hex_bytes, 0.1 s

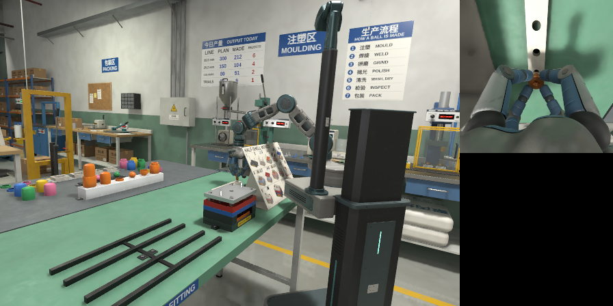R 58 327 1438, 0 100 0, -21 0 98, 26, tips 0 -22 157, 22 0 157, 0 23 157, -24 0 157. Base. Camera 1207, 1 15 99, 100 -5 0

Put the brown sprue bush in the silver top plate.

8457867A97FF8037B8EEA800800800800800800800800800800800800800800800
